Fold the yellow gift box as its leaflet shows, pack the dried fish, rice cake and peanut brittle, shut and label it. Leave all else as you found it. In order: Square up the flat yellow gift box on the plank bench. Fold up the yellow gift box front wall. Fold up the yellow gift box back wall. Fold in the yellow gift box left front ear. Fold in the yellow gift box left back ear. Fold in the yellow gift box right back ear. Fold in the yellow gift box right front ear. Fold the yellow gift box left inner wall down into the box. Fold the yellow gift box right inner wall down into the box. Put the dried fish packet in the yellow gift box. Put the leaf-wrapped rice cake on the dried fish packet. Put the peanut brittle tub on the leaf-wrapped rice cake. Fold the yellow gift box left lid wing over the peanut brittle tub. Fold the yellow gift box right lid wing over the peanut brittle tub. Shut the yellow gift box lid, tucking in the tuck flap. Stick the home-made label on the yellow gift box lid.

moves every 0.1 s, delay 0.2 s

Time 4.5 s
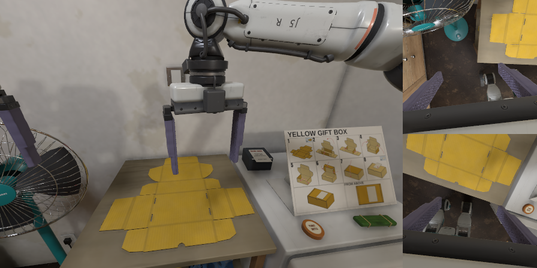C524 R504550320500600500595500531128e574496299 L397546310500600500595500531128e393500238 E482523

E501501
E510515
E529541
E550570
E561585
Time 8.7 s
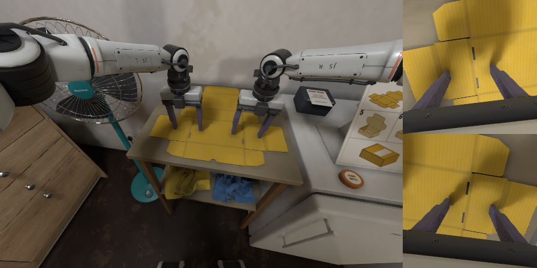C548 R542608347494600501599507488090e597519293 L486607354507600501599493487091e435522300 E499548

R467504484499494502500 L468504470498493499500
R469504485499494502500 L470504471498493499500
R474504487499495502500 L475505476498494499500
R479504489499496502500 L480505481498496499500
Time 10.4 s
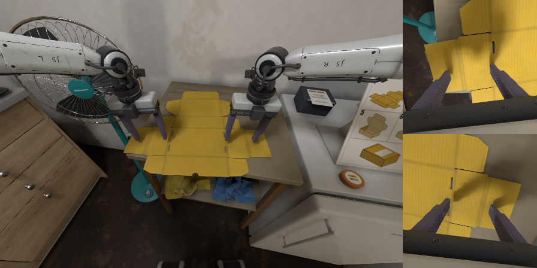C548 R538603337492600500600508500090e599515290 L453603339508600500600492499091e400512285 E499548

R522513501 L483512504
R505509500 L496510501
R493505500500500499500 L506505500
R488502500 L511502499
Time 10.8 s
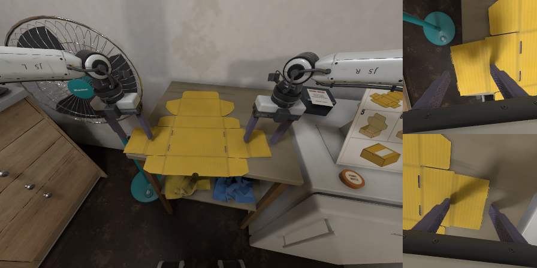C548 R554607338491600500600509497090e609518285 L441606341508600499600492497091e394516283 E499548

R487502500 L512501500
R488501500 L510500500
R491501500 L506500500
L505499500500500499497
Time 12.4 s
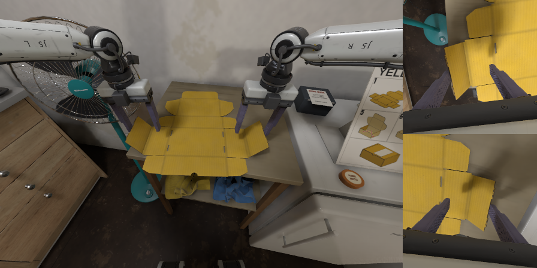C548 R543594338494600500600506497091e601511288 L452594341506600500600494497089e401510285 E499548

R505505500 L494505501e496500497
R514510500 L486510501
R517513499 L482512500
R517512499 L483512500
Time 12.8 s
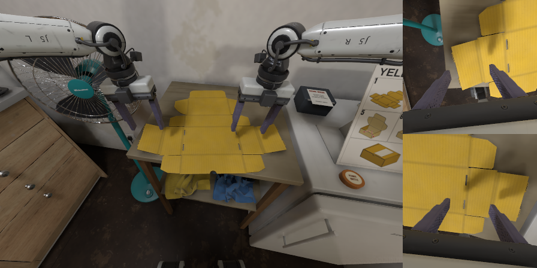C548 R541593338492600500600508497090e600511288 L454593341507600500600493497089e401510285 E499548

R515501499 L485501501
R511489498501503500500 L491489502500500499483
R493489490501516503500 L515489509500500495500
R475497482502530507500e506490491 L541496517500500491466
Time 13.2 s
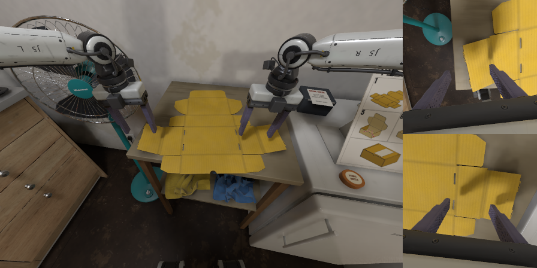C548 R548597338492600500600508497090e606513286 L447596341508600499600492497089e397512283 E499548

R467501479502537509500e503487492 L553501521499500489500
R466500477502538509500 L555500522500500488467
R465500477502538509500 L555500521500500488500
R466501478502538509500 L555500521500500488483e530514516
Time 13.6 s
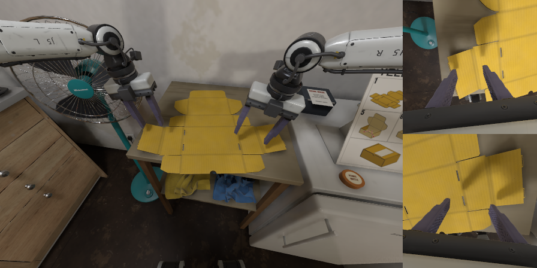C548 R540594331485599507591517461090e608509282 L460594347519598499598481497055e404514288 E499548

R468501479502537509500 L553500521500499488500e531515515
R470500479501536509500 L550499520501499488487e531515514
R471502480501535508500 L548500519501500489500
R473505481501534508500e474497515 L548501518501500490500
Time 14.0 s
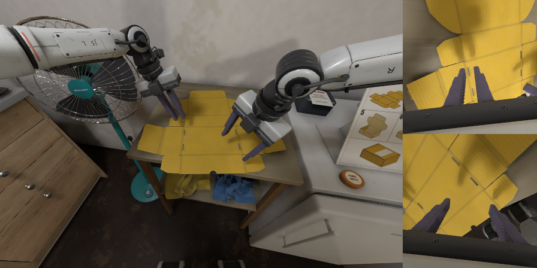C548 R526594322480596521553528420090e604502282 L484594356536593498593464497020e417521296 E499548

R477517485501529507500e477516523 L546511514500500492495
R485538492501520505500 L544524509500500495500
R492540496501510503500 L533526504501500497500
R497521499500504502500 L514514502501499499500
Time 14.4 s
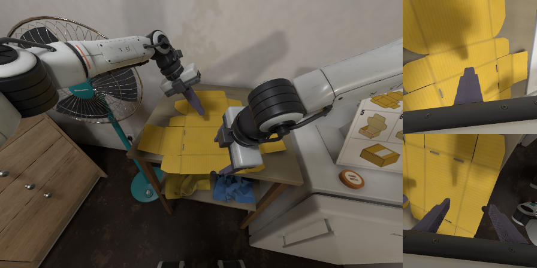C548 R514598314483593532507534406090e593501288 L504595364549587498587451497000e434529301 E499548

L502502501
hold
hold
hold
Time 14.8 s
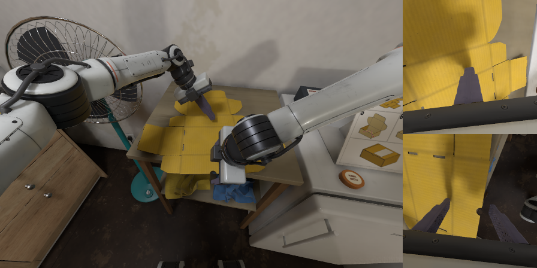C548 R512608312484593534497534406090e588508294 L513602365551586498586449498000e441535301 E499548

L519509505500498500500
R503500501 L538517509500496500500
R524501509500498500500 L531518505500497500500
R545500517500495500500 L510512502
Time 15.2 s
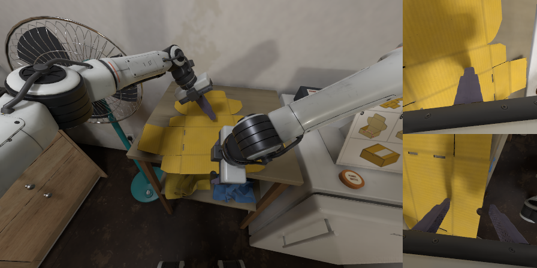C548 R512608313484593534497534406090e589508294 L516603366552586499586448499000e445536301 E499548

R536499517e542509479 L499508501
R514500513e518510492
R502497509
R501490509
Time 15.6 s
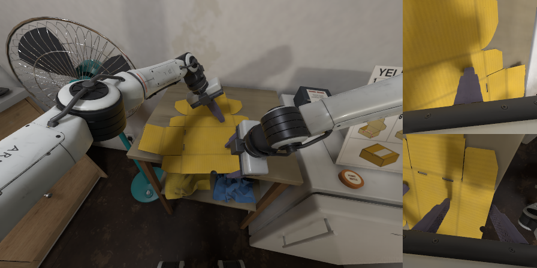C548 R525608318481592534501534406090e603510287 L523607368552585501585448501000e456541300 E499548

R501479510
R500470511
R500460516 L499508499499500501500
R500456518 L499508497
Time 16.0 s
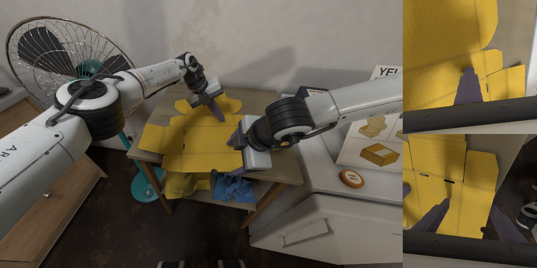C548 R525605319482593531501532405092e605510285 L523607368552585501585448501000e456540300 E499548

R499453524e500481490
R499453530e497482492
R499454535
R499457536
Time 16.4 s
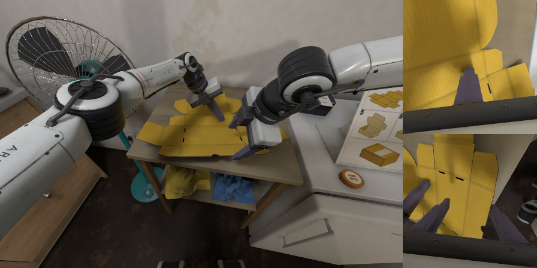C548 R525587324482593531502532405091e606503281 L523607369552585502585448501000e456541300 E499548

R499463537
R499470537
R499477534
R499483529
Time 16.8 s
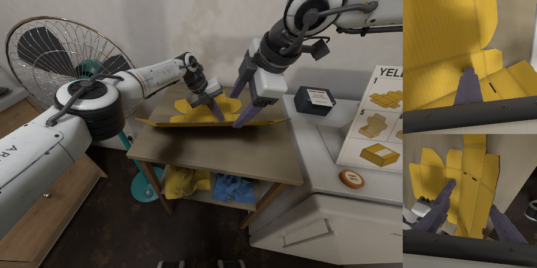C548 R525568338482593532502533406090e603499280 L523607369552585502585448501000e456540300 E499548

R499491517
R500498505
R500507489
R500516475e512497490
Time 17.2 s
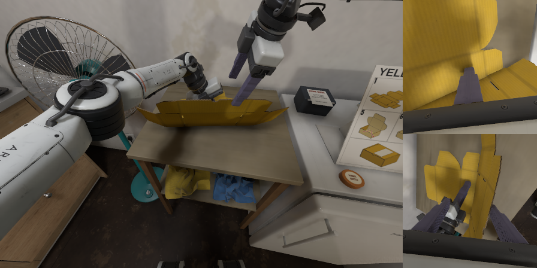C548 R525561350482593533502534406090e598499284 L523607369552585502585447501000e456540300 E499548

R500522468
R501526467
R501529469
R500530470
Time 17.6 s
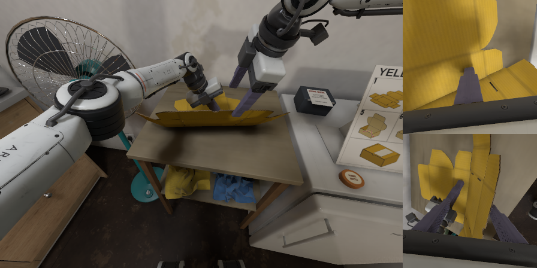C548 R525566341482592534501535406090e602498281 L523607369552585502585448501000e456540300 E499548

R500530473
R500528478 L499505496
R500518487e501501500 L494487494
R500507495 L489466489499500501500
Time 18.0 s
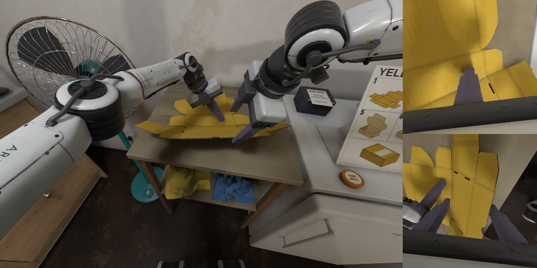C548 R525579328482592534501535406090e606500279 L523607368552585502585448501000e456540300 E499548

R500505496 L489466482501499499500
R500510491 L492484474502499499500
R500513489 L495496470501499498500e458480495
R500515489 L498503468501499498500
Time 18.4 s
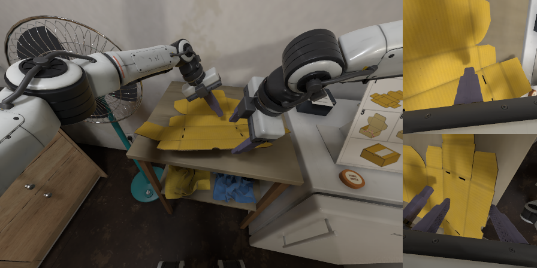C548 R525584323482592534501534406090e606501279 L520597364552585503585448502000e442531301 E499548

R500522489 L502519466501500498500
R501528489 L506529471501500499500
R501529491 L504525484
R500530493 L501517495
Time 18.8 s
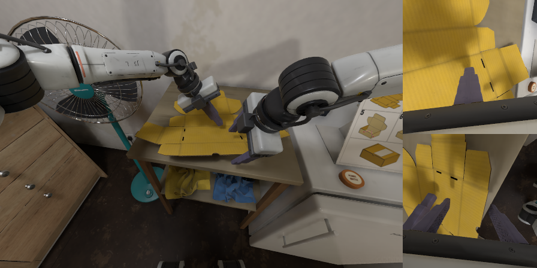C548 R525592319482593534501534406090e606503281 L519599350554584506584446501000e427525299 E499548

R500530495e494513511 L498512499
R500526497e495511509 L497509500
R500514499
hold
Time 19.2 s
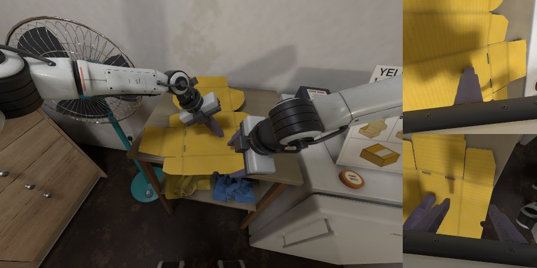C548 R525605315482593533501534406090e605509285 L520607346555583507584445502000e426528299 E499548

hold
R490500499 L487507498
R480500497 L478507496
R476500496 L472508495
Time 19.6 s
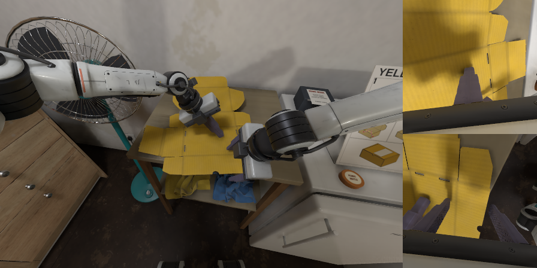C548 R525608315482593533501534406090e604511286 L520607346555583507583444501000e425528300 E499548

R477500496 L472508495
R478500496 L473508495
R479500497e478498509 L474508495e484497494
R486500499 L482508496
